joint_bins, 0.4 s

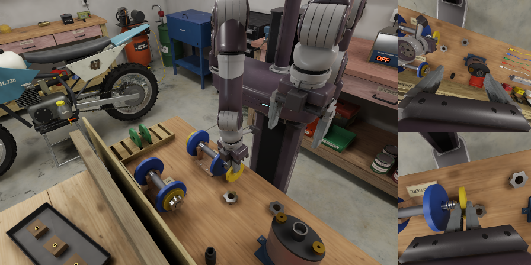R joints -42 45 19 99 16 23 33, 315 71 943, -14 2 -99, 11 99 0, 12. L joints 12 4 2 121 0 53 -12, 352 253 1221, 0 0 -100, 0 100 0, 94. Torso joints 843. Base. Camera 785 401 1554, -54 -57 -62, -70 71 -5

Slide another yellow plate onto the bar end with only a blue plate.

138 120 135 139 134 119 112 1 128 128 128 128 128 128 128 255 128 128 128 128
